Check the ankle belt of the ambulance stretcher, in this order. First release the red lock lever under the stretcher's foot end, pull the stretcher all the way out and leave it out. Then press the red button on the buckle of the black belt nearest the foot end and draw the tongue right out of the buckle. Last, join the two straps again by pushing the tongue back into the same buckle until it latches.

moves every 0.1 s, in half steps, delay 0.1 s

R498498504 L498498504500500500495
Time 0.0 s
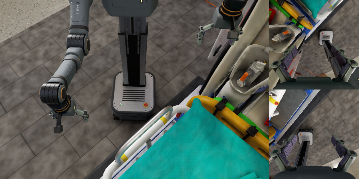C561 R436701326500600500400500503106e438672403 L576647382500600500400500503106e592576462

L496510512502506501500
L491530525504514500486
L482552542506526501500
L474570557508536502483
L468576564508542502500
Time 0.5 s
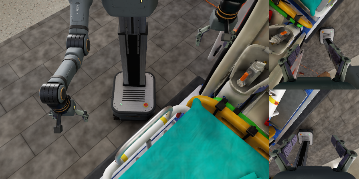C561 R436701326500600500400500503106e438672403 L574655387500600503401499515087e597580462

L462576566508546502489
L459568564505546503500
L455562562504546505490
L452556560502546505500
L451552558500546504494
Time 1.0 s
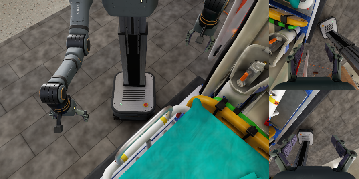C561 R436701326500600500400500503106e438672403 L565670400499600507412496547069e608591463

L456544552497540505500
L463532544495534504500
L475518530496522503500
L489508517
L496502507500504500500
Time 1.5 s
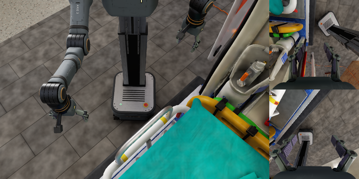C561 R436701326500600500400500503106e438672403 L558677408498600505425495566065e611596463

hold
hold
hold
hold
hold
R498508504e501506498 L500508504e501512498
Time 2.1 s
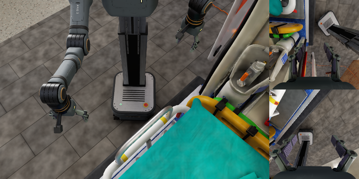C561 R436701326500600500400500503106e438672403 L558677408498600506425495566065e611596463

R498522504e501520498 L500522504e501528498
R498542504e501538498 L500542504e502546496
R499556502e500550500 L501556503e506560494
R499562502e500554500 L501562503e506566492
R499562502e500554500 L501560503e506566492
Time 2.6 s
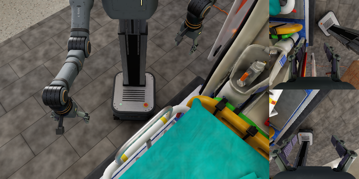C561 R436709326500600500400500503106e438680403 L558684408498600505425495566065e613606462

R498554504e500550500 L500554504e502556496
R498548504e501548498 L500548504e498550499
R498546504e499548497 L499548506e496546500
R498550504e499550497 L500550504e498550499
R499550502e499550497 L501550503e498550499
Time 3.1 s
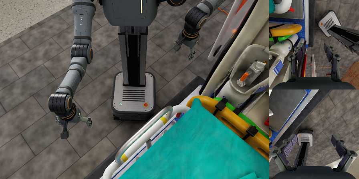C561 R436721326500600500400500503106e438691403 L558696408498600505425495566065e613618462

R499544502e500548496 L501544503e492540502
R499530502e500536496 L501532503e488524505
hold
hold
L500498504
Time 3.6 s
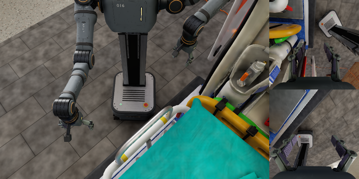C561 R436728326500600500400500503106e438698403 L558704408498600506425495566065e612624463

hold
hold
hold
hold
L499502502499500502500
